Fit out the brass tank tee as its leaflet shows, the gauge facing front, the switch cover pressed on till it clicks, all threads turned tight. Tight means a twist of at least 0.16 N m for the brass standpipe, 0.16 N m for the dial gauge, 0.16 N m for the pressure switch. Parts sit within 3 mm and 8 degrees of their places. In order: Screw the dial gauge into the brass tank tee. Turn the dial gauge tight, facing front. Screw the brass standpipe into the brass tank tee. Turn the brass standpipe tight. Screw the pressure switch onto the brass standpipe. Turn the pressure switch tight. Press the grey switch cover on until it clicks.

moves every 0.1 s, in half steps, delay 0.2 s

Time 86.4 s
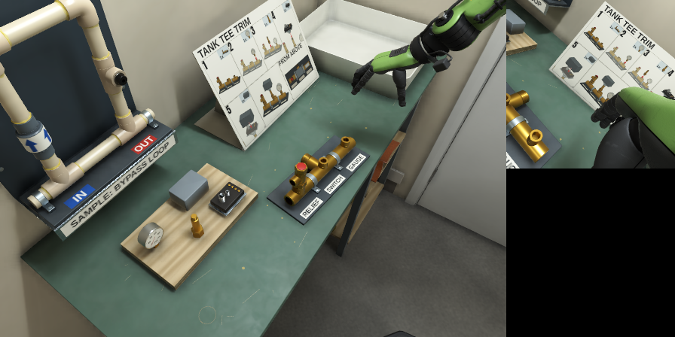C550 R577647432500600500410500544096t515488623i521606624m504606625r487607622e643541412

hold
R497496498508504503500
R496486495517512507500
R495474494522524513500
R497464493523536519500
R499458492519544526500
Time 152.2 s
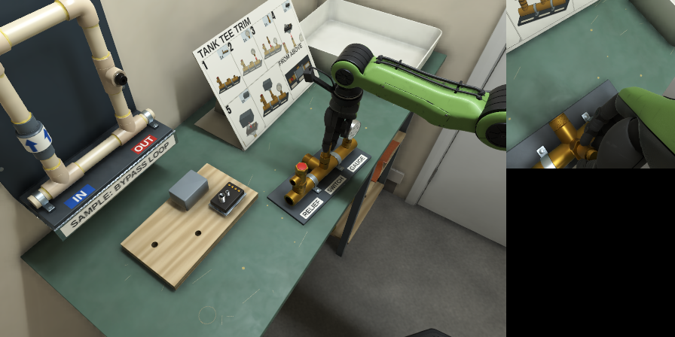C550 R544662404474585454541552574016t516532623i524562625m506565625r490543556e609606367

R504500491501608508500
R503500490499608509500
R500500490500586507500t501506498i500499499m500497499
R499500494499546504500t500501500i500501500m500500501
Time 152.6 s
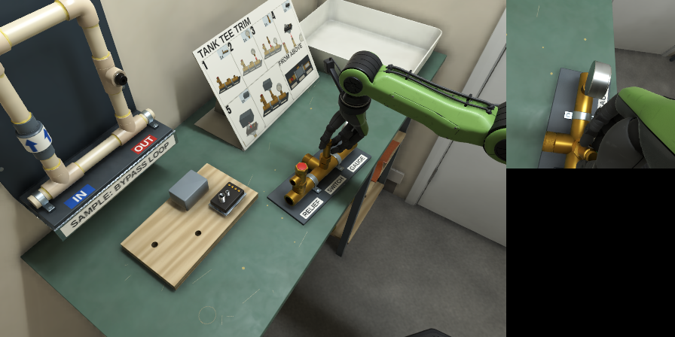C550 R545662404445583488579556527017t516531624i523561625m505565624r490543556e612611363

Rt500499500i500502500m500502500
Rt501499500i500504501m500503501
R497500498t501498499i500505500m500505500
Ri500504500m500503500
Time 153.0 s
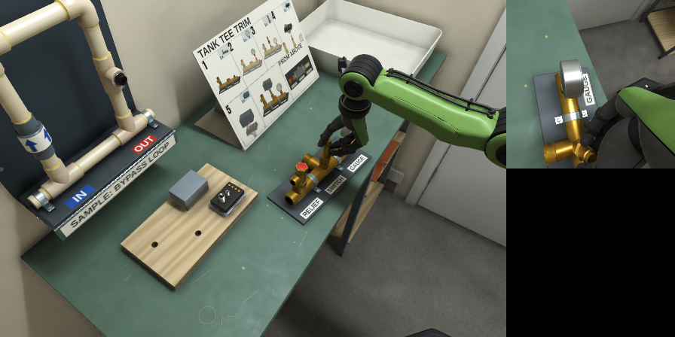C550 R545662404442582505582558502021t515528624i524562624m505565625r490543556e613612361

Rt501498500
Rt500498500i500503500r500499503
R499500502501476498500t499498501i500503501r500499505
R498500506501436496500t499498501i500503501m501501501r500499505
R496498509500406493500r500499505
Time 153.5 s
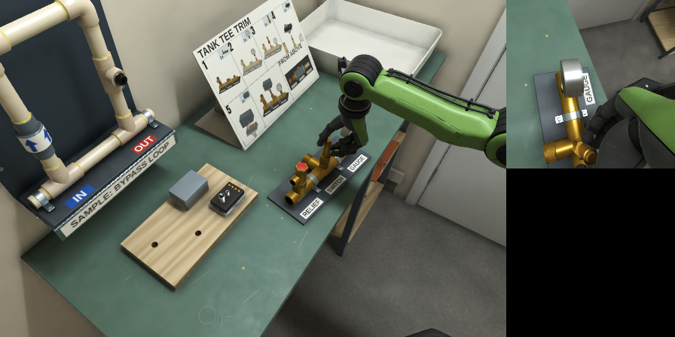C550 R545662404442581505582558503027t516526624i524567625m505569625r490543556e612612361

R496498509499394492500i500501500r500499504
R494498508497392490500r500498504
R494500505497392490500
R489500505496390492500r500499502
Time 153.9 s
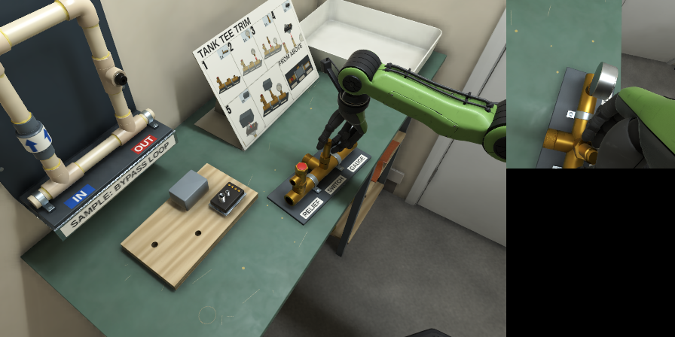C550 R544662404452584474570554547031t515524625i524570626m506570626r490542563e612610364

R490500503496390492500
R490498503495390494500
R490500500495390494500
R490500497493388495500
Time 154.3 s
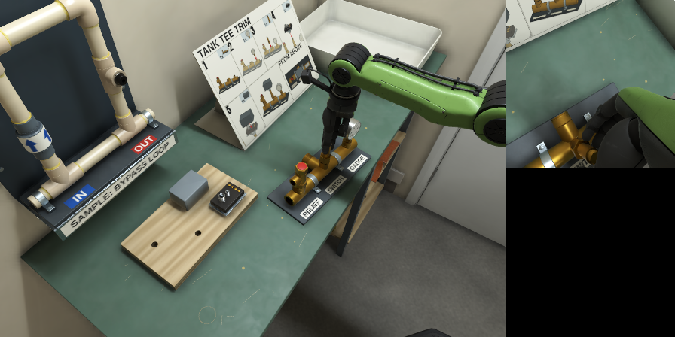C550 R544662404490585448520553582032t515523625i524570625m506570626r490540566e606604368

R492500494493388495500
R493500493493388495500
R493500493493386495500
R494500491494384498500
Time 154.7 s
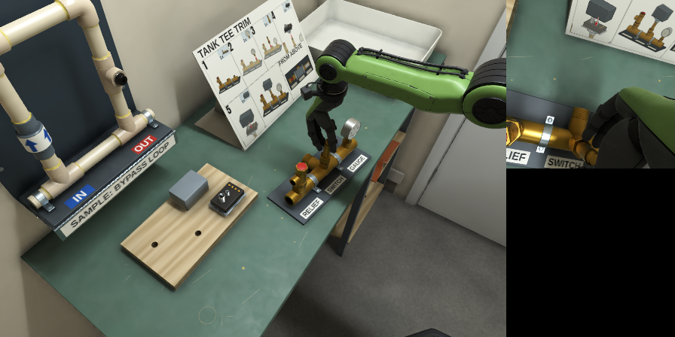C550 R544662404535582454459557571032t515523625i524570625m506570626r490540566e599596371

R495500489494384498500
R498500489494384498500
R500498490496384499500
R505500489496384499500
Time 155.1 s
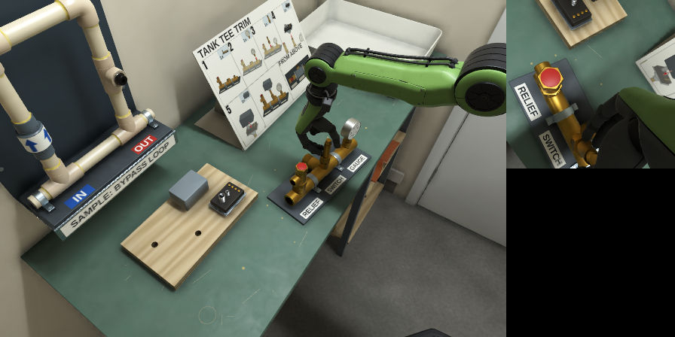C550 R544662404561579492423561517032t515523625i524570625m506570626r490540566e594589370

R507500490496384499500
R509500491496384499500
R509500494498386499500
R511500498498388499500
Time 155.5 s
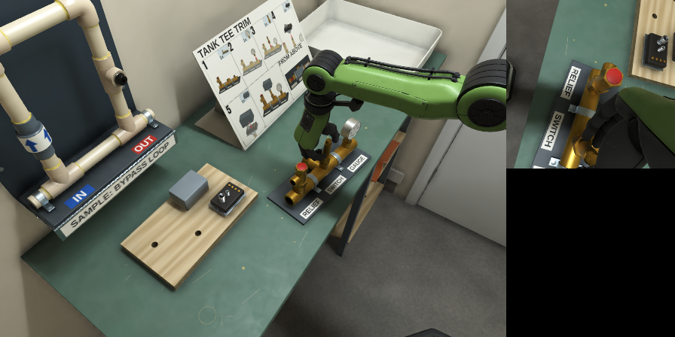C550 R544662404549579537436561453032t515524625i524570625m506570626r490540566e595595365

R513500499498388499500
R512500501501388498500
R512500504501388498500
R508500506501412498500
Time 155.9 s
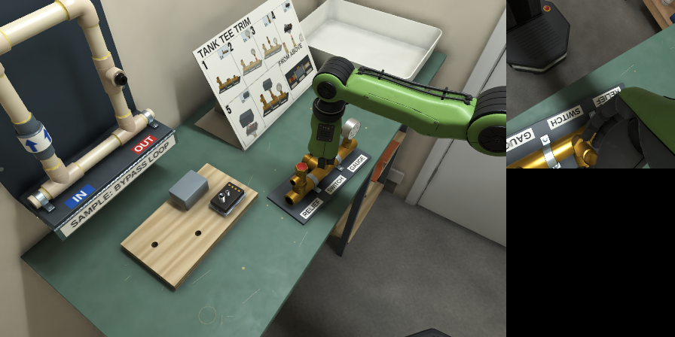C550 R544662404507580560490561421032t515524625i524570625m506570626r490540566e601604360

R505502503501456498500
R500500503
hold
R500500503500500500500
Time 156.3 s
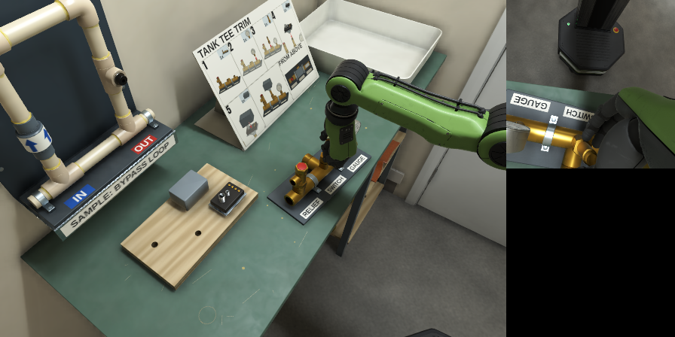C550 R544662403473579555536561430032t515524625i524570625m506570626r490540566e607609358

R502500501
hold
Rt500506500i500495500m500494500
hold
